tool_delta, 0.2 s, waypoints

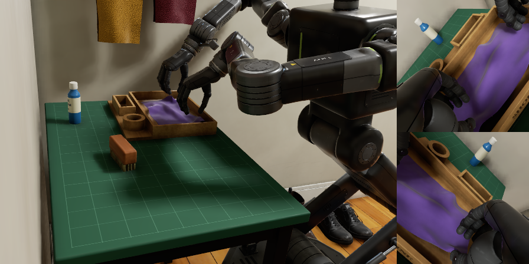R -50 369 1223, 0 100 0, -85 0 -53, 26, tips 15 26 124, 21 67 125, 4 68 125, -12 68 122, -27 70 109. L 20 370 1050, 0 100 0, 100 0 0, 25, tips 15 -27 124, 21 -67 126, 4 -67 125, -13 -67 122, -27 -69 110. Base. Camera 431, 4 39 92, 100 -9 0

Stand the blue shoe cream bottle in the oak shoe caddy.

R499504472500500500505t500497500i500503500m500503500r500503500l500503500 L499497472500500500507t500504500i500496500m500497500r500496500l500496500
